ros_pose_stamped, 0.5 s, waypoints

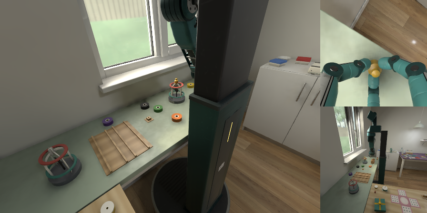R 194 -503 27, 6 -27 -96, -100 0 -6, 16, tips 0 -14 152, 15 9 151, -15 9 152. Base. Camera -331 447 481, 67 -52 -53, -65 -75 -8
pose: {position: {x: 0.1937, y: -0.5031, z: 0.0271}, orientation: {x: 0.698, y: -0.702, z: 0.117, w: 0.074}}
gripper: {position: 0.0159}
thumb: {thumb_x: 0.0000, thumb_y: -0.0138, thumb_z: 0.1518}
index: {index_x: 0.0151, index_y: 0.0087, index_z: 0.1512}
middle: {middle_x: -0.0152, middle_y: 0.0088, middle_z: 0.1516}
base: {forward: 0.0000, left: 0.0000, turn_left: 0.000}

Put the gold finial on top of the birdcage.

pose: {position: {x: 0.1937, y: -0.5031, z: 0.0546}, orientation: {x: 0.698, y: -0.702, z: 0.118, w: 0.075}}
gripper: {position: 0.0011}
thumb: {thumb_x: 0.0000, thumb_y: -0.0008, thumb_z: 0.1448}
index: {index_x: -0.0023, index_y: -0.0014, index_z: 0.1408}
middle: {middle_x: 0.0028, middle_y: -0.0016, middle_z: 0.1407}
base: {forward: 0.0002, left: 0.0000, turn_left: -0.001}
